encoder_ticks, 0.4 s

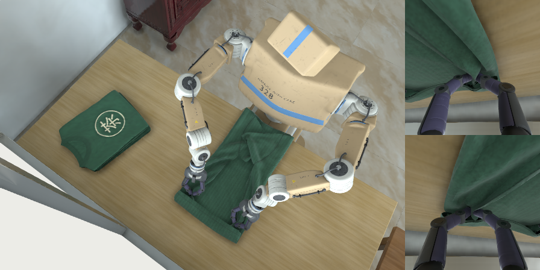R joints 97 11 -105 68 -54 -10 37, 596 -103 801, 47 17 -86, -34 94 0, 0, tips 0 -9 144, 0 8 144. L joints 102 11 -115 71 -47 -5 43, 597 115 801, 47 -17 -87, 34 94 0, 0, tips 0 11 144, 0 -6 143. Torso joints 384. Base. Camera 818 90 2117, -33 -22 -92, -57 82 1
3152,2173,855,2824,1435,1930,2474,0,0,-9,144,0,8,144,3209,2174,735,2855,1508,1992,2537,0,0,11,144,0,-6,143,384,0,0,2048

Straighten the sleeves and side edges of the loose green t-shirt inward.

3148,2190,873,2837,1453,1939,2477,0,0,10,134,0,-21,127,3205,2193,753,2867,1528,1997,2539,0,0,-9,133,0,20,127,384,0,0,2048
